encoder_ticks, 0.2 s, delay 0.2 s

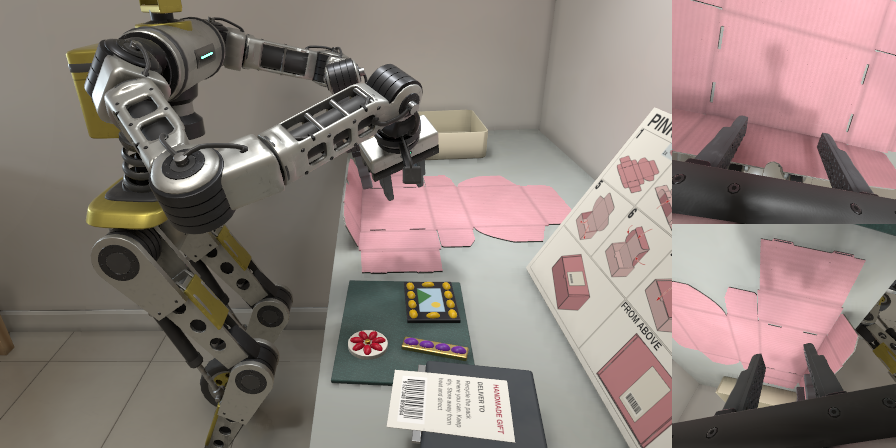R joints 56 52 -48 98 93 -82 104, 477 -195 915, 10 52 -85, -91 -30 -29, 45. L joints 73 17 -82 105 63 -96 84, 412 9 860, 20 0 -98, 0 -100 0, 80. Torso joints 365. Base. Camera 429 -977 1230, -8 89 -44, 100 6 -6
2683,2643,1503,3159,3106,1114,3231,45,2876,2246,1116,3237,2769,959,3002,80,365,0,0,2048

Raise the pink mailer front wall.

2654,2590,1548,2881,3362,1006,3319,49,2820,2244,1071,3187,2742,1024,2978,80,366,0,0,2048
